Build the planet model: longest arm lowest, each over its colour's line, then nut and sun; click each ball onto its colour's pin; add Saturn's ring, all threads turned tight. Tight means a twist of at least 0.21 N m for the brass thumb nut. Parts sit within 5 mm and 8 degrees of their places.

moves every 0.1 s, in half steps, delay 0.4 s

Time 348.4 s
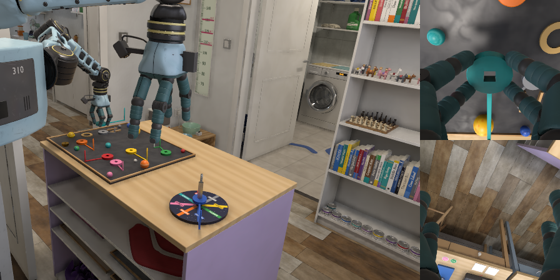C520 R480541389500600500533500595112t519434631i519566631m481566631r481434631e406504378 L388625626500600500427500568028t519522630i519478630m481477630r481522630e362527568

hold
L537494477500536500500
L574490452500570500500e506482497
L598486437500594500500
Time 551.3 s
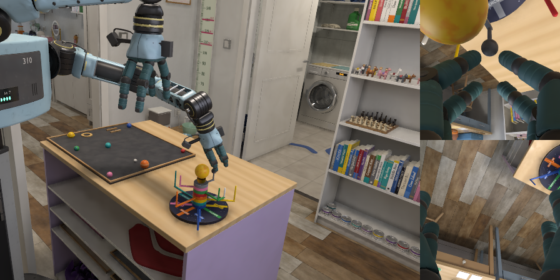C520 R467541428500600500532500595112t519434631i519566631m481566631r481434631e393503417 L517612508539591511474500596012t519514631i519486631m481486631r481514631e443558558

Lt500495500i500505500m500504500r500495500
Li500504500m500504501
Lm500504501
L499500499t500496498i500505497m500503498r500496498
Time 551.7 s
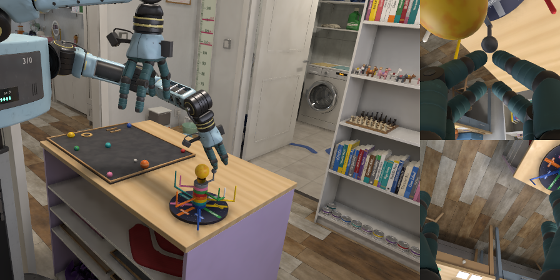C520 R467541428500600500532500595112t519434631i519566631m481566631r481434631e393503417 L517611508539591511474500596001t519508631i519491631m481490631r481509631e443558558

L499510499t500495498i500507497m500504497r500494497
L497518500
L497524500t500495498i500508497m500505498r500494497
L497530500t500493497i500511496m500509497r500491496
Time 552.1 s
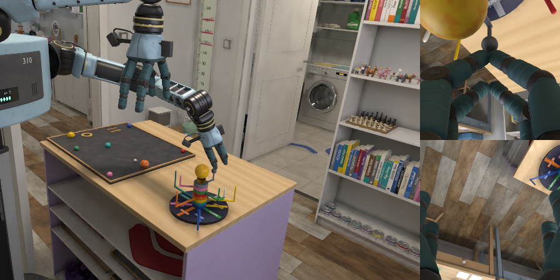C520 R467541428500600500532500595112t519434631i519566631m481566631r481434631e393503417 L518611508539591511474500596000t519506632i519493632m481493632r481506632e443558558

L497530500
hold
hold
hold
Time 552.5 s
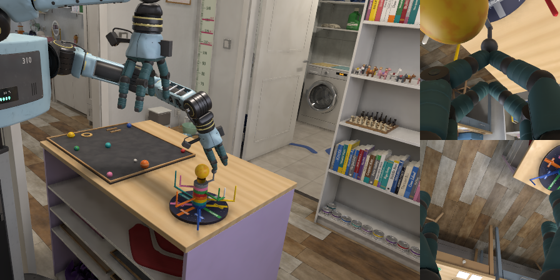C520 R466541428500600500532500595112t519434631i519566631m481566631r481434631e393503417 L517612508540591511474500596000t518505631i519493631m481492631r481505631e443559557

hold
L500512500
L500496500i500510496m500508496
L500494500t501497498i500505497m500503497r500496497
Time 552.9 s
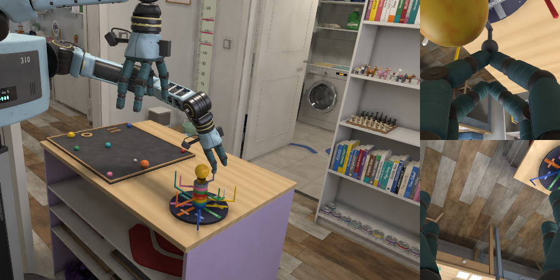C520 R466541428500600500532500595112t519434631i519566631m481566631r481434631e393504417 L517613508539591510474501596000t517506631i519493631m481493631r481505631e443559557

L499494501t501505499i500495499m500495499r500506499
Lt501511499i500488500m500490500r500512500
Lt500512500m500490501r500512501
hold
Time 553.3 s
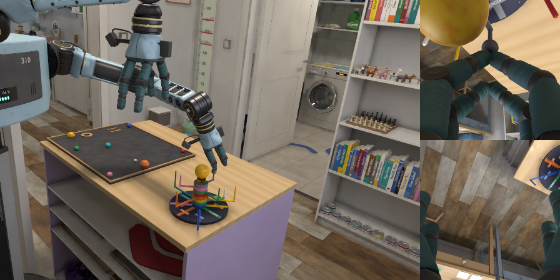C520 R467541428500600500532500595112t519434631i519566631m481566631r481434631e393504417 L518612508538592511474500596000t518506632i519494631m481493631r481505631e443559557

hold
Li500498500
L497500500
L497508500
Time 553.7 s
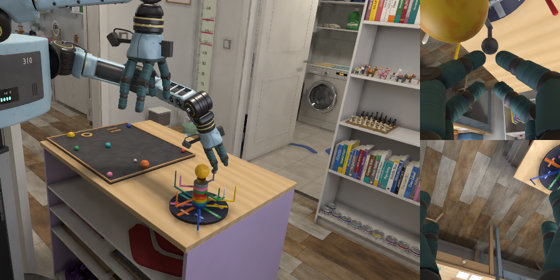C520 R467541428500600500532500595112t519434631i519566631m481566631r481434631e393503417 L517612508539591511474500596015t518516631i519485631m481484631r481515631e443558557

L497516500
L496522499
L496520499
L497512500
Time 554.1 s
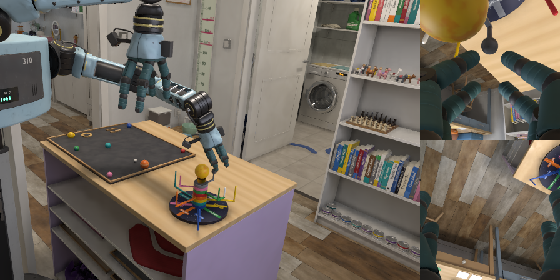C520 R467541428500600500532500595112t519434631i519566631m481566631r481434631e393503417 L518612508539591511474500596020t518518631i519482631m481482631r481518631e443559557

hold
hold
Lt500496500i500505500m500505500r500495500
hold
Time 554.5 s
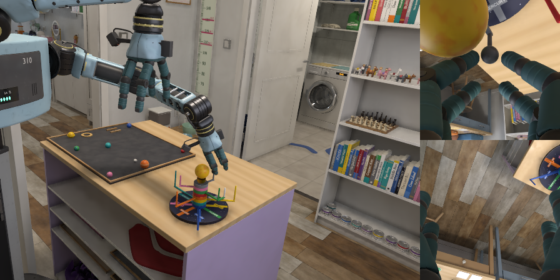C520 R467541428500600500532500595112t519434631i519566631m481566631r481434631e393503417 L517616508539591511474500596020t518518631i519482631m481482631r481518631e442560557

Lt500496500i500505500m500505500r500495500
Lt501500500i500501500m500501500r500499500
Lt500497499i500506498m500505498r500495498
Lt500494497i500511495m500509496r500491496
Lt500492497i500514494m500512495r500488495
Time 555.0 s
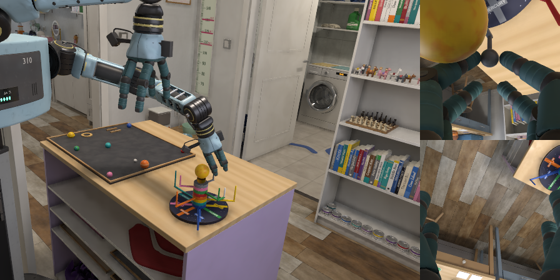C520 R467541428500600500532500595112t519434631i519566631m481566631r481434631e393503417 L518616508539591511474500596015t518516631i519484632m481486631r481514631e442560557

L497496500m500509496r500491496
L497492500t500492497i500514494
Li500514495
hold
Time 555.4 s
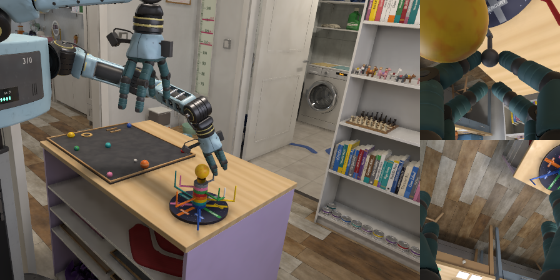C520 R467541428500600500532500595112t519434631i519566631m481566631r481434631e393503417 L518616508539591511474500596013t518515630i519485631m481493628r481507629e442560557

hold
Lt500496499i500507498m500503499r500497499
Lt500501500i500500499m500500501r500500501
Lt500502500i500498500m500498500r500502500
Lt500504500i500496500m500496500r500504500
Lt500504500i500496500m500496500r500504500
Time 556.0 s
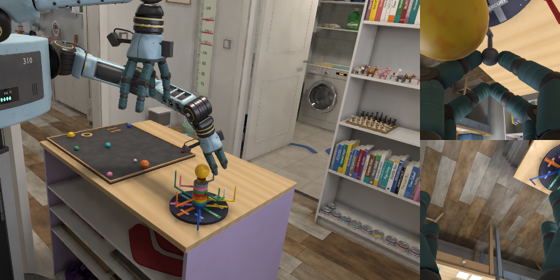C520 R467541428500600500532500595112t519434631i519566631m481566631r481434631e393503417 L518616508539591511474500596013t518515630i519485631m481494628r481506628e442560557

Lt500502500m500495500r500505500
Lt500501500m500493501r500507501
Lm500492502r500508502
L493480504t500507501i500494500m500488502r500513502
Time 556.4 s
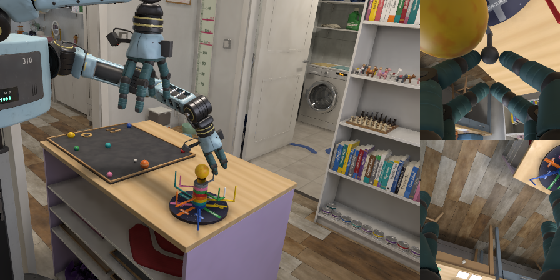C520 R467541428500600500532500595112t519434631i519566631m481566631r481434631e393503417 L518615508539591511474500596020t518518630i519482631m481490629r481510629e442560557

L487446516499500501500m500490501
L474426541499502504500m500492501
L453432574500504508500t500502500m500496500r500504500
L435452601500506511500
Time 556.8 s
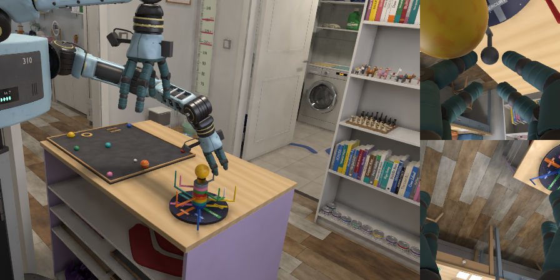C520 R467541428500600500532500595112t519434631i519566631m481566631r481434631e393503417 L517615508539591511474500596025t518520631i519479631m481482630r481518631e442559557

L421470615500508514500m500499500
L415486616500508514500
L409500613500508517500
L406512607499506516500
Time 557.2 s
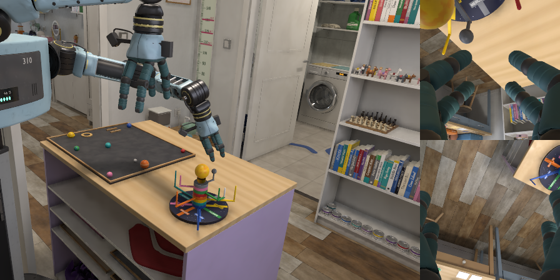C520 R467541428500600500532500595112t519434631i519566631m481566631r481434631e393503417 L511603519536593509476499597035t518526631i519474631m481475631r481525631e439555571

L404520604500506514500
L401528602500506514500
L398532599500508514500
L398538596500508514500
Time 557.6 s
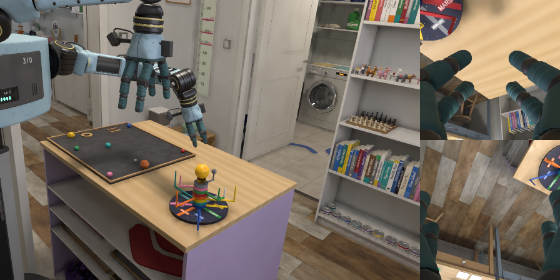C520 R467541428500600500532500595112t519434631i519566631m481566631r481434631e393504417 L495603540529596507481499598035t518526631i519474631m481474631r481526631e427553592

L396540592499506513500
L394544589499506513500
L391544586499506513500e404450529
L391544583499506513500
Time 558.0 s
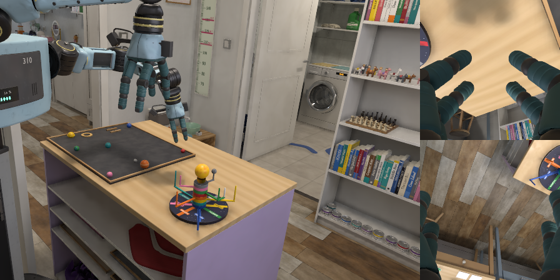C520 R467541428500600500532500595112t519434631i519566631m481566631r481434631e393504417 L478609558522597506486497599035t518526631i519474631m481474631r481526631e409546606

L391544580497506511500
L389544579497506511500
L388542578497506511500
L385540575497506511500e428456491
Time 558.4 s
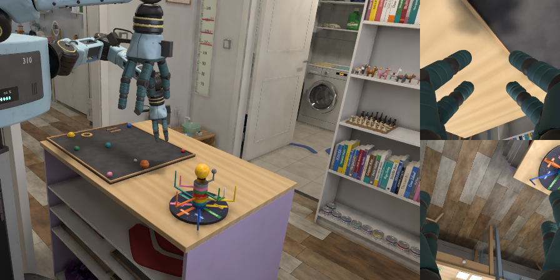C520 R467541428500600500532500595112t519434631i519566631m481566631r481434631e393504417 L458617574516599504490497599035t518526631i519474631m481474631r481526631e391536613

L385536575499506510500e432460487
L382534572499506510500e438464484
L381532571499506510500e447464482
L379530569499504510500e455466481
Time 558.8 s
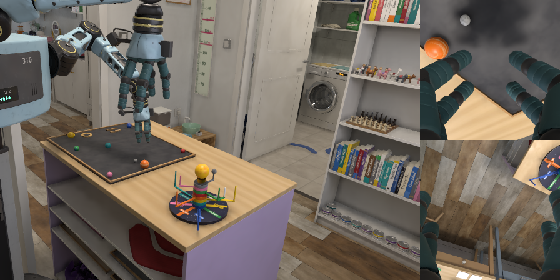C520 R467541428500600500532500595112t519434631i519566631m481566631r481434631e393504417 L438625588510600502494499600035t518526631i519474631m481474631r481526631e375526612

L379526569499504510500e459470479
L400518556500504508500e469480483
L441508532
hold
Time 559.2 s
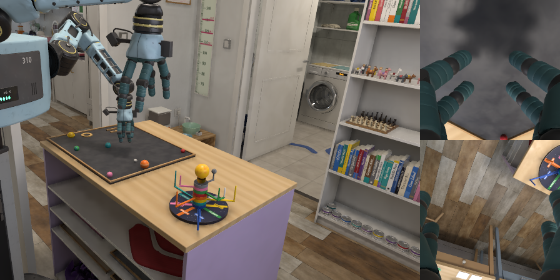C520 R467541428500600500532500595112t519434631i519566631m481566631r481434631e393504417 L417632602504600500498500600035t518526631i519474631m481474631r481526631e364519609

hold
hold
hold
hold
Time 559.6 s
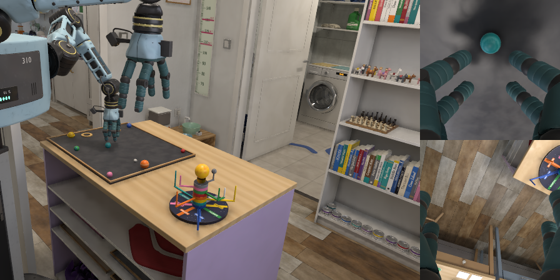C520 R467541428500600500532500595112t519434631i519566631m481566631r481434631e393504417 L404634609501600500499500600035t518526631i519474631m481474631r481526631e360516607

hold
hold
hold
L500500497
hold
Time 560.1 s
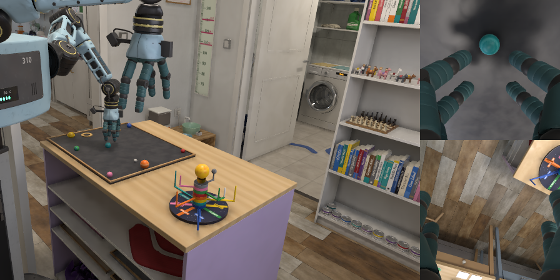C520 R467541428500600500532500595112t519434631i519566631m481566631r481434631e393504417 L404634609500600500499500600035t518526631i519474631m481474631r481526631e360516607

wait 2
L497530497
L499556499
L499558499
L499538501500500500500
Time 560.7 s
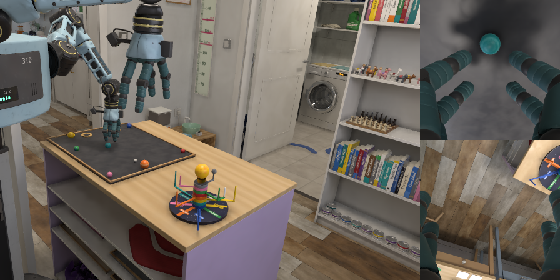C520 R467541428500600500532500595112t519434631i519566631m481566631r481434631e393504417 L405635609500600500499500600035t518526631i519474631m481474631r481526631e360517607

L497518500
L496506499
L497502497
L499500499
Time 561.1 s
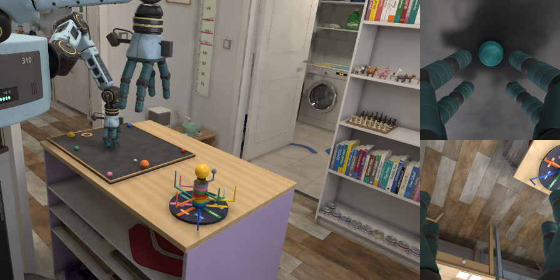C520 R467541428500600500532500595112t519434631i519566631m481566631r481434631e393504417 L405644609500600500499500600035t518526631i519474631m481474631r481526631e366522610

hold
Lt500494500i500507500m500506500r500494500
Lt500497500i500503500m500502500r500498500
Lt500495499i500508498m500507499r500493499
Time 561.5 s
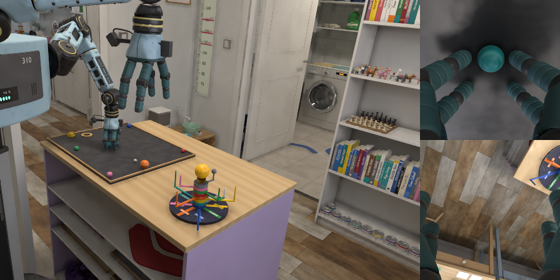C520 R467541428500600500532500595112t519434631i519566631m481566631r481434631e393504417 L405645609500600500499500600035t518526631i519474631m481474631r481526631e367523611

Lt500494500i500506500m500505500r500495500
Lt500495500
Lt500501500i500499500m500504500r500496500
Lm500504500r500496500
